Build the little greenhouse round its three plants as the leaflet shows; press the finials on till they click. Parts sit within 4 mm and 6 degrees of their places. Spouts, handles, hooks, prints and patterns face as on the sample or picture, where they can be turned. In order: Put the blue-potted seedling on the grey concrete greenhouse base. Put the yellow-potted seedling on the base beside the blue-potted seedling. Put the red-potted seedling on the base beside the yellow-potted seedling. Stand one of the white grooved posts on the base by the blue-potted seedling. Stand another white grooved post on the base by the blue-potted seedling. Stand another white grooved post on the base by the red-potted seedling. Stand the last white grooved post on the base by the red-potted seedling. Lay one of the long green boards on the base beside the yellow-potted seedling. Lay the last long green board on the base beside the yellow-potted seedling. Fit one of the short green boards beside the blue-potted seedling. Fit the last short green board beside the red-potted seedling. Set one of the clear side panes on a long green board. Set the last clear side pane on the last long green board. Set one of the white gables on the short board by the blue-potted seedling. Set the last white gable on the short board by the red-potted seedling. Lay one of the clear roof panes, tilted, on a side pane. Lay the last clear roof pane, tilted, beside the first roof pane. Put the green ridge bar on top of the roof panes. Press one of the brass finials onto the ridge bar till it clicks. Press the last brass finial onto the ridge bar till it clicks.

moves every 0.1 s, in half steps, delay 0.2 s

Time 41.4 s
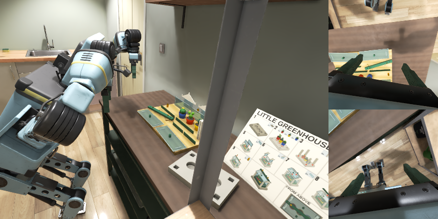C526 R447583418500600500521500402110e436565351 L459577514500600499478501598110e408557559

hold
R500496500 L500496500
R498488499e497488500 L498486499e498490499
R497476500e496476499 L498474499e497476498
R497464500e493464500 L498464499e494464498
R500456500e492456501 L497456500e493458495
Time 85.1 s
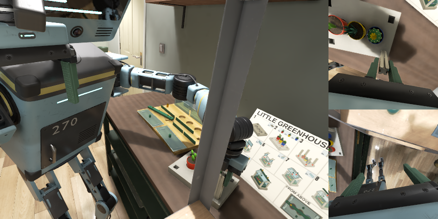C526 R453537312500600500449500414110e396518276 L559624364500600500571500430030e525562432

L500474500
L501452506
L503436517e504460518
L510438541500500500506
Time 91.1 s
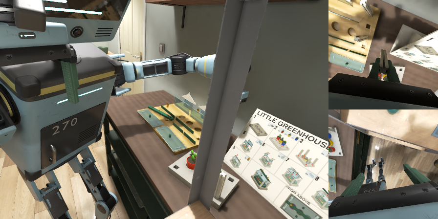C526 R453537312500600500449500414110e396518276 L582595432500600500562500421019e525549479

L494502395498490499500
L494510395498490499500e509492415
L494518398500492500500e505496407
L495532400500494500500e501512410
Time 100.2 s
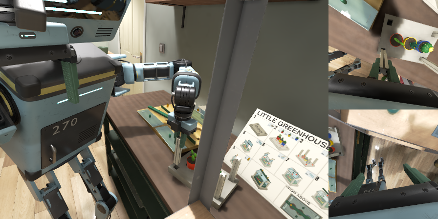C526 R453537312500600500449500414110e396518276 L523614398500600500571500430019e526554475

L500516500
L501534498
L501542498
L500538500
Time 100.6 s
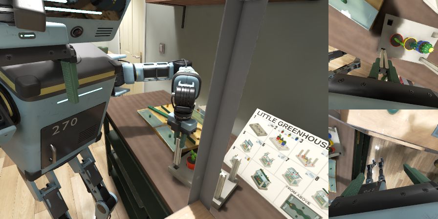C526 R453537312500600500449500414110e396518276 L523616398500600501572500430019e526556474

L500530500
L500522500
L500512500
hold
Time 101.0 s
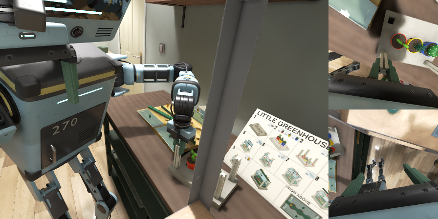C526 R453537312500600500449500414110e396518276 L523624398500600501572500430019e527559474

hold
L500500500
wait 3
L500500500500500500511
hold
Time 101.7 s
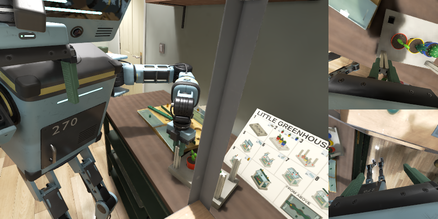C526 R453537312500600500449500414110e396518276 L523624398500600501572500430019e527559474

hold
hold
L500494500
L500478500
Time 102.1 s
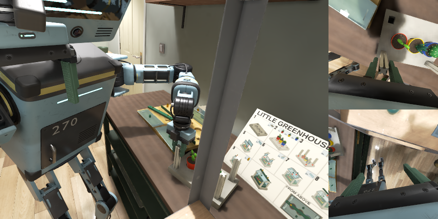C526 R453537312500600500449500414110e396518276 L523624398500600501572500430030e527559474

L502460504
L507442510
L521438525500500500506
L547452551501502498500
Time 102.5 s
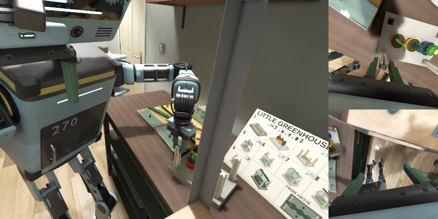C526 R453537312500600500449500414110e396518276 L524616399500600500572500430030e526556476

L567474572504506498500
L574486579505508496500e478494563
L574492579506508495500e477492557
L575494581506508492500
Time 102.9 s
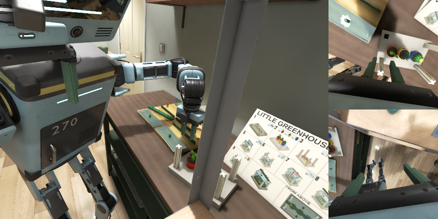C526 R453537312500600500449500414110e396518276 L536609413502600502569500428036e522554487

L575496581506508492500
L575500581507510493500
L575500581507510493500
L576500579506510492500
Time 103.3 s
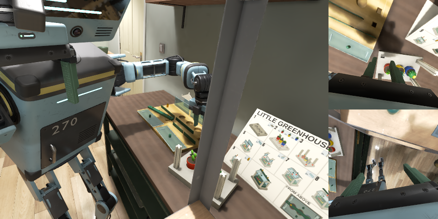C526 R453537312500600500449500414110e396518276 L552608431507600506564500423036e517554497

L576498579506510492500
L575500581506510492500
L574500579506510492500
L575500578506510492500e491496513
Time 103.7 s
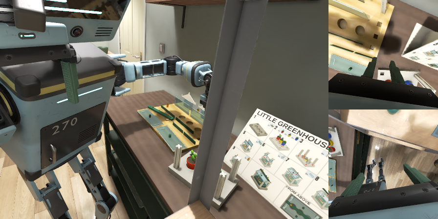C526 R453537312500600500449500414110e396518276 L569608448513599510558500419036e514556503

L576500579506508492500
L576502579505508493500
L571504575502508494500
L568506570502506494500
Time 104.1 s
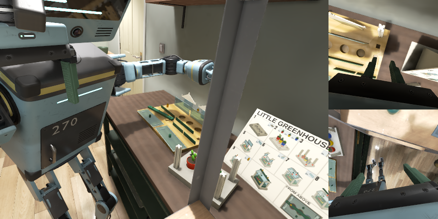C526 R453537312500600500449500414110e396518276 L585609466519597512553501415036e513556504

L557510561503504495500
L541514542
L525514523
L510508510
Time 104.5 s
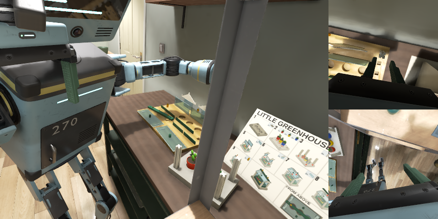C526 R453537312500600500449500414110e396518276 L597611479522597513550501413036e514557502

hold
hold
L501520498501502498500
L501540498
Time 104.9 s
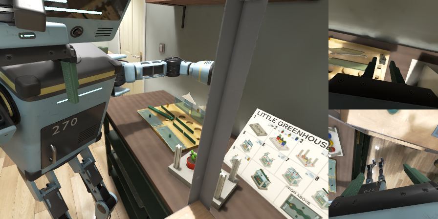C526 R453537312500600500449500414110e396518276 L598612480522597513550501413036e515557502

L500552500
L500552500
L500544500
L500530500e502502497
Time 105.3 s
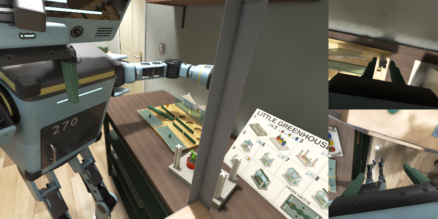C526 R453537312500600500449500414110e396518276 L598621480523596514549501413036e515560502

L500516500
L500504500498500499500
hold
L500500500500500500476
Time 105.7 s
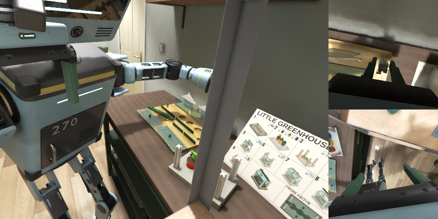C526 R453537312500600500449500414110e396518276 L598626480523596513549500413036e515561501

hold
hold
hold
hold
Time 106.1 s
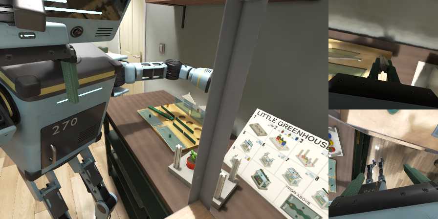C526 R453537312500600500449500414110e396518276 L598626480523596513549500413019e515561501

L500500500500500500492
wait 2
L500482500
L497464498
L486454485500506500500
L472454467500514500500
L449464444500528500500
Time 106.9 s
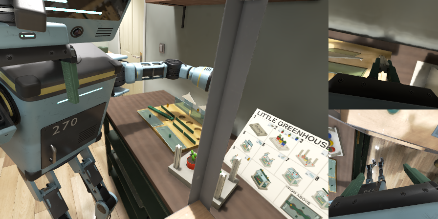C526 R453537312500600500449500414110e396518276 L598621480523596513549500413019e514559503

L433474425500542500500
L424482417499552502500
L423486411499558502500
L422490410500562500500
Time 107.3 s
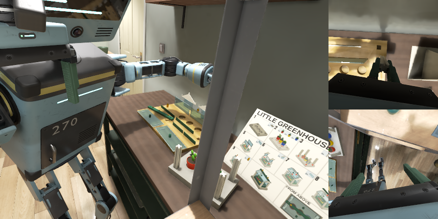C526 R453537312500600500449500414110e396518276 L586614467526596507526500403019e510558509

L421494411500564500500e495494507
L421496411499566502500e499492502
L419496410499564502500
L421496411499560502500
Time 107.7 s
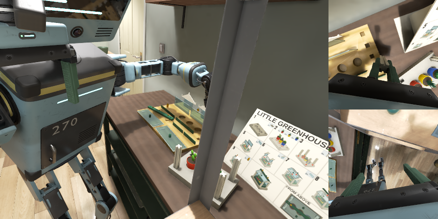C526 R453537312500600500449500414110e396519276 L570612447526596495480501402019e508557511

L421500411502556501500
L429504420502546501500
L440506433499534502500
L456510454499520502500
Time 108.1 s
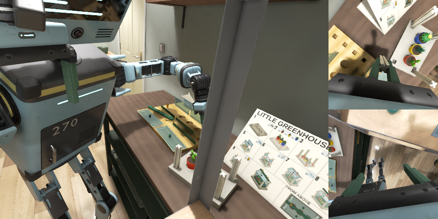C526 R453537312500600500449500414110e396519276 L553611428522596485441501419019e512557506

L473512473500510500500
L488508486
hold
hold
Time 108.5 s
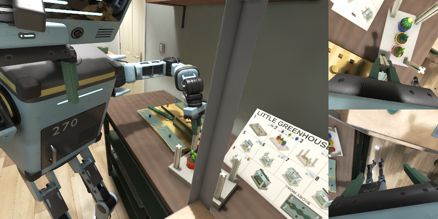C526 R453537312500600500449500414110e396519276 L544613419519597482430500428019e514557503

hold
hold
L503510500
L504520498e501498498
L501524498499500502500
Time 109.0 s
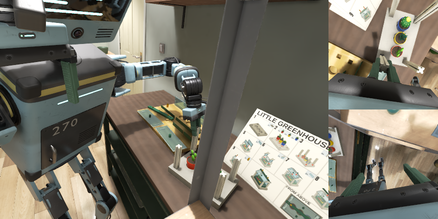C526 R453537312500600500449500414110e396519276 L545614419519596482430500428019e514557503

L501522498
L500530500
L501532498
L500530500
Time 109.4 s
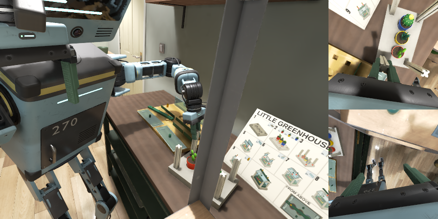C526 R453537312500600500449500414110e396518276 L545619419518597482431499428019e514558502

L500522500
L500512500
hold
hold
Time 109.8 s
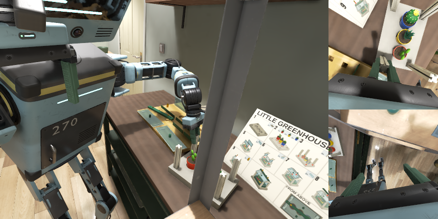C526 R453537312500600500449500414110e396518276 L545624419519597481430500428019e515560502

L500500500500502500511
hold
L500500500500500500500
hold
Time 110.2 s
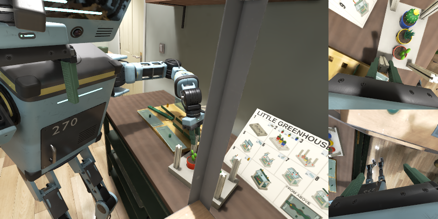C526 R453537312500600500449500414110e396518276 L545624419518597481430500429030e515560502

L500498500
L500484500
L499464502
L497446508
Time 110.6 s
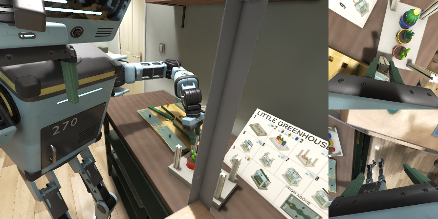C526 R453537312500600500449500414110e396518276 L545623419518597482430500428030e515560502

L494440523500500500494
L487458557502502501500
L479482588503504502500
L474502602504506505500
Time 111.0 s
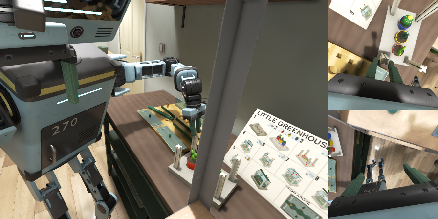C526 R453537312500600500449500414110e396518276 L543612425518597482430500429024e510557508

L473510603507506505500
L473514603507508505500
L474516602505508506500
L473518603505508506500
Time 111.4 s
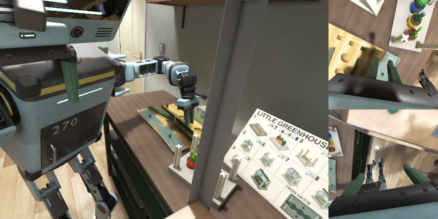C526 R453537312500600500449500414110e396518276 L538613447515598484426500432024e494560523

L473518603507508505500e418514547
L474518602508508506500e419516538
L474518602508508506500e423514529
L474520602508508506500e424512524
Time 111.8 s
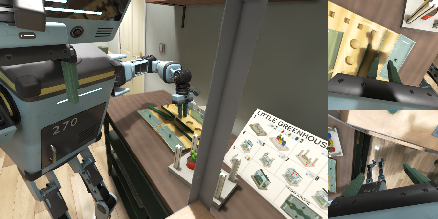C526 R453537312500600500449500414110e396518276 L532617469510599488422500437024e476563534

L474520602508508506500
L476518603507508505500
L476518603507508505500
L474520602508508503500e435502508
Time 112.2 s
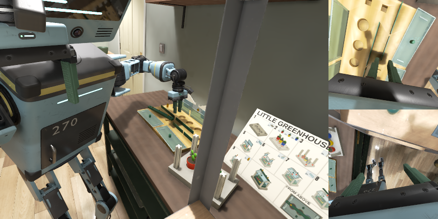C526 R453537312500600500449500414110e396518276 L526621491505600493419500442024e459564538

L474520602508508503500e443506504
L474522602507508505500
L474524602507508505500
L477524594506506502500e461500499
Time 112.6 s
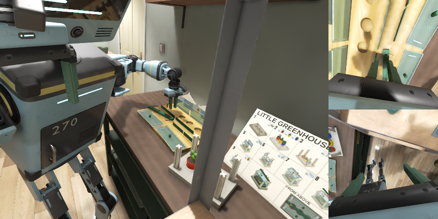C526 R453537312500600500449500414110e396518276 L520625514502600497415500447024e446565539

L481524582504504501500
L486524561
L491522537502500501500
L496512517
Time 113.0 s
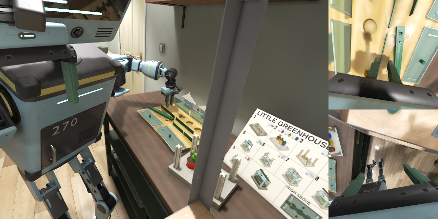C526 R453537312500600500449500414110e396518276 L515631531501600500413500450024e439565539

hold
L500500500
hold
L500504500
L500516497
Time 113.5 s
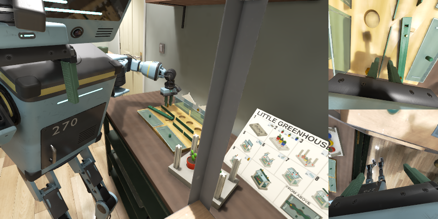C526 R453537312500600500449500414110e396518276 L515632534500600500414500450024e439564539

L500532497e504508501
L500542497e507512500
L500544500e507510500
L500538500e506512499
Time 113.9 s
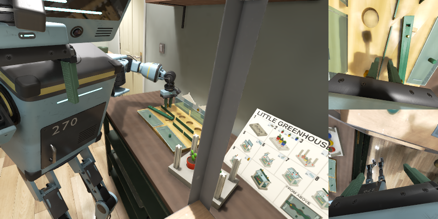C526 R453536312500600500449500414110e396518276 L514638533500600500414500450024e440566539

L501526498
L500512500
hold
L500500500
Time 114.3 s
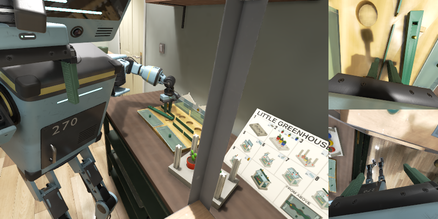C526 R453537312500600500449500414110e396518276 L514644533500600500414500450024e441567539

L500500500500500500476
hold
hold
hold
hold
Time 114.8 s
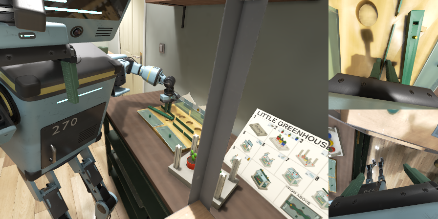C526 R453537312500600500449500414110e396518276 L514644533500600500414500450003e441567539

hold
hold
L500484500
L501464498
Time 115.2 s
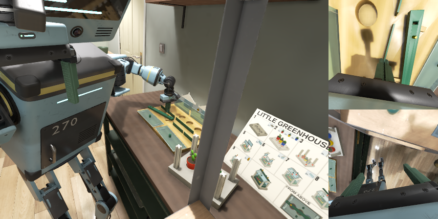C526 R453537312500600500449500414110e396518276 L514644533500600500413500450001e441567539

L501446496
L500436490e490490500
L504424471e497492500
L508418451500498500500e507492500
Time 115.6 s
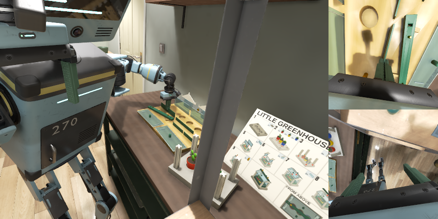C526 R453537312500600500449500414110e396518276 L515636532500600500414501450001e439565539

L511424429500496500500
L513438413499494502500
L517452404499494502500
L518462400e560498499
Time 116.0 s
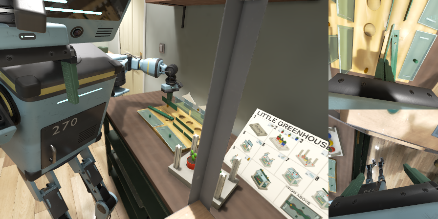C526 R453537312500600500449500414110e396518276 L517619520501600500415501448001e443562539

L517470397500496500500e567502496
L517476397500494500500e575498492
L517482397500494500500e584496486
L517484394500494500500e591496479
